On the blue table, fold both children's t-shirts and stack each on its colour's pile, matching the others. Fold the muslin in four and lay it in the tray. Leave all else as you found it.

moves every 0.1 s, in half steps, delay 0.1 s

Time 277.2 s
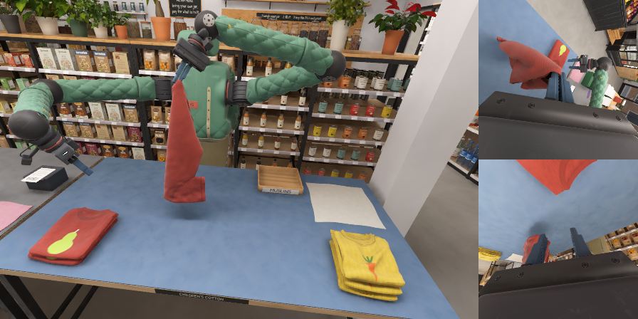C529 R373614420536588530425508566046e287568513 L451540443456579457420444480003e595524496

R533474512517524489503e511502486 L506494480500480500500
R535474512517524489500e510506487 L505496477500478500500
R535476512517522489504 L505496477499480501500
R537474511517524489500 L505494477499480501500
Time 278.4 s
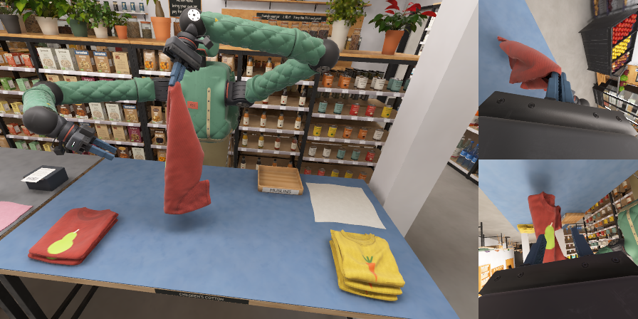C529 R398599427578559520471505596050e282573520 L453539427480579441438444445003e584515494

R552470515503524477500 L507494479500480500500e473486482
R552472518503524477500 L507496479500480500500e472486483
R554472519503522477500 L506496480500480500500e473488485
R554474519504522479500 L508498480499480499500
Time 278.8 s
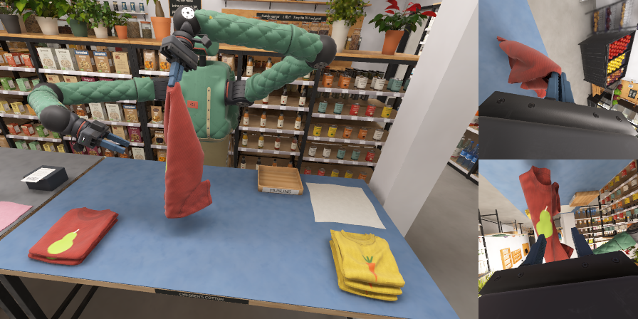C529 R407594430588547509487506599050e279574523 L454539423488579440446444438003e581512493

R555470518504522479500 L507494479499480499500
R554472519504520479500 L507494482500480500500
R550474518503520480500 L507494482499482501500
R545478517503518483500 L507496484499484501500
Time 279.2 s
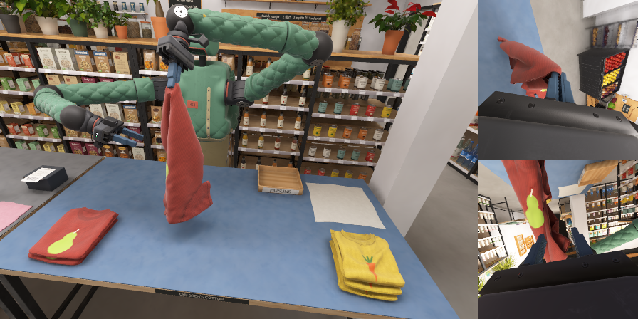C529 R420588434595531494505503600050e277578526 L455538417498579438456444430003e576509491

R540478514501516484500 L506496489500486500500
R533482512501512487500 L506496491500488500500
R526486511501510490500 L504496493500492500500
R517490508 L503496497500494500500
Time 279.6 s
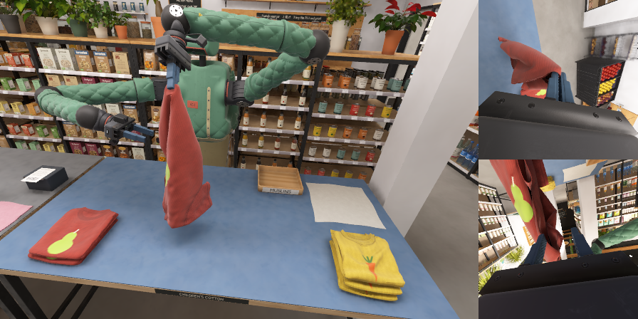C529 R426585437596522485515501599050e277579526 L456538414504579438462444426003e573508490

R510494504500502497500 L503496500
R507496504500502497500
hold
R503496503
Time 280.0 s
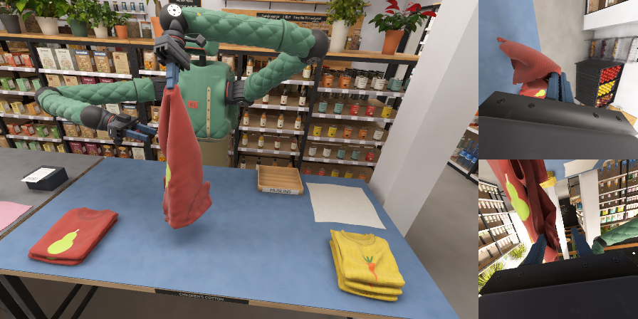C529 R427584437597520483517500599050e277579526 L456538414505579439463444426003e572507490

hold
hold
hold
hold
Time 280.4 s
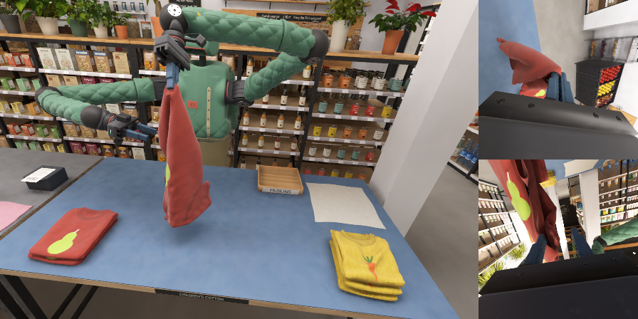C529 R427584437597520484517500599050e277579526 L456538414505579438463444426003e572507490

hold
hold
hold
hold
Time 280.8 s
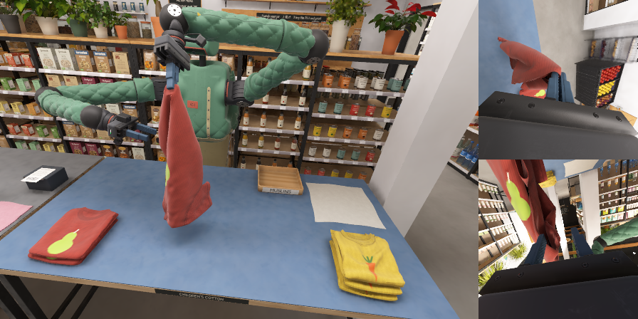C529 R427584437597520484517500599050e277579526 L456538414505579439463444426003e572507490

hold
hold
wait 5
R507492501
R510484499500502500495
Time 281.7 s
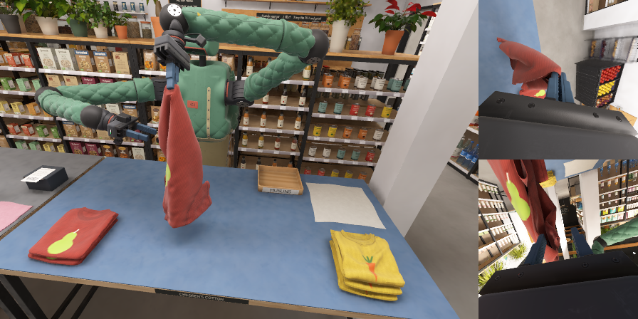C529 R428584437597520484517500599050e277579526 L456538414505579438463444426003e572507490

R517474497500504497500
R524468496499506496491
R528466494499508496500
R530470493499508496496
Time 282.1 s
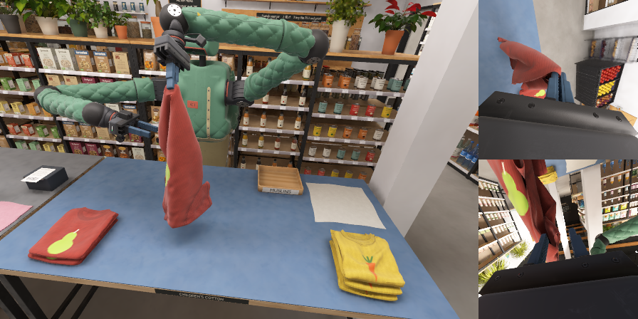C529 R431579436596518480520500598041e279576524 L456538414505579439463444426003e572507490

R531476491499506493500
R531482491497506494500
R531490491
R534494494
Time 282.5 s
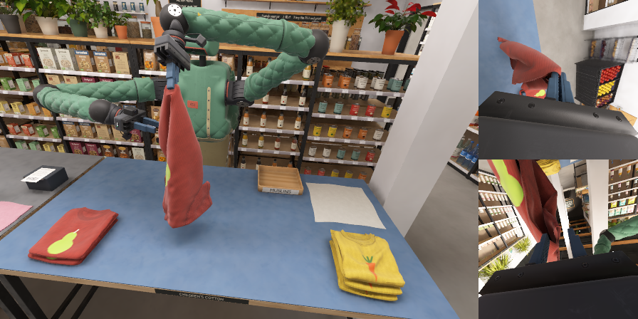C529 R437576433596514476524500597037e281575520 L456538414505579438463444426003e572507490

R537500494e524498467
R537500494e529494464
R537500494e528502466 Le493502493
R537504494e529508464
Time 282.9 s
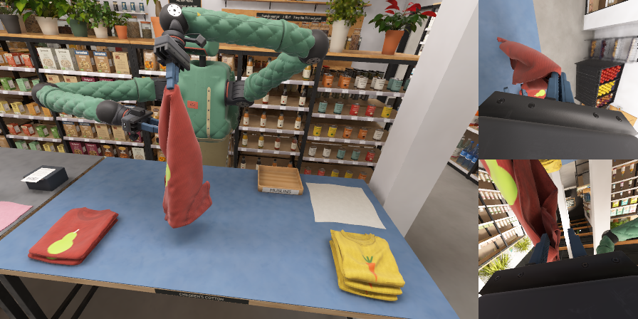C529 R444576431596514475525500597037e286572515 L456538414505579439463444426003e572508490

R530502496
R518504498
hold
hold
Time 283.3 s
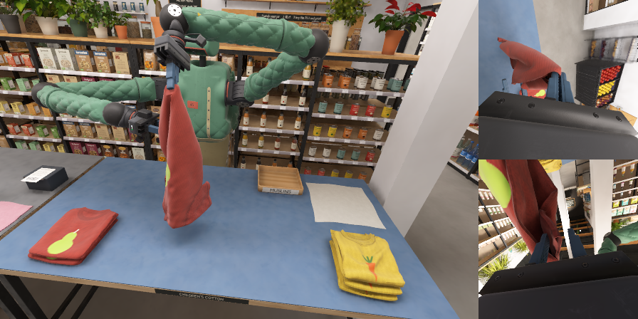C529 R450577430596514476525500597037e290571510 L456538414505579439463444426003e572507491

hold
hold
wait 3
R503496503501500499487
hold
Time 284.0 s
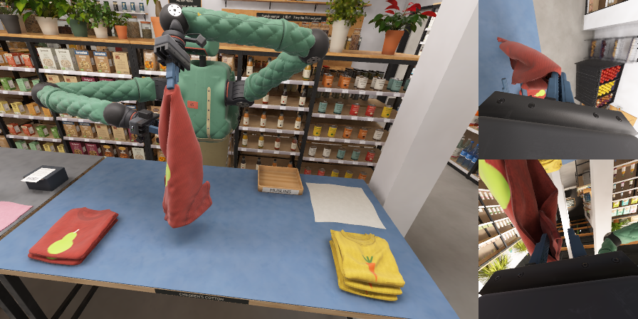C529 R449577430596514475525500597037e290571510 L456538414505579439463444426003e572507491

R503498503
hold
R503498503499500501490
R503496503499500501490
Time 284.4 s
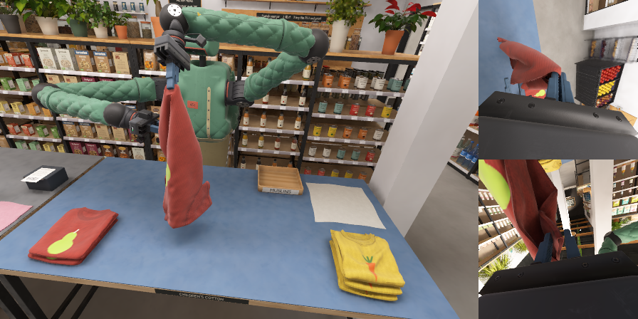C529 R450577430596513476525500597024e290572510 L456538414505579439463444426003e572507491

R503496503500500500497
hold
hold
hold
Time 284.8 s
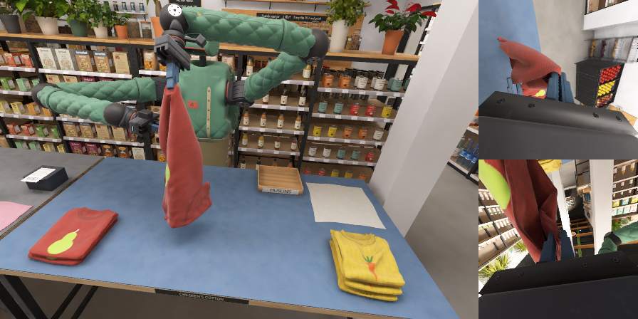C529 R450577430596514476525500597011e290571510 L456538414505579438463444426003e572507491

R503498503500502500495
R503496503500502500495
R503496503
hold
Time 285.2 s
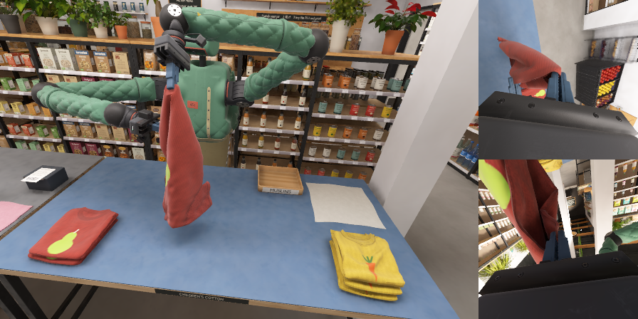C529 R450577430596513475526500597003e290571510 L456538414505579438463444426003e572507491

hold
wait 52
R500496503 L504498504499502501500
R499496504500498503500 L506498503499508501500
R500496506 L507496504500510500500
